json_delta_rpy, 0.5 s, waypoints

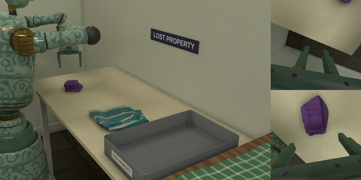R 387 5 163, 1 0 -100, 92 -39 1, 110. L 451 280 194, 1 0 -100, -99 -17 -1, 34. Base. Camera -259 -1662 704, 52 77 -37, 83 -55 1

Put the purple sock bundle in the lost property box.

{"right": {"position": {"x": 14.1, "y": 29.1, "z": -115.3}, "rotation": {"roll": 0.1, "pitch": 0.0, "yaw": 0.1}}, "left": {"position": {"x": 0.1, "y": 0.3, "z": 0.0}, "rotation": {"roll": -0.1, "pitch": 0.0, "yaw": 0.2}}, "base": {"forward": 0.0, "left": 0.1, "turn_left": 0.0}}
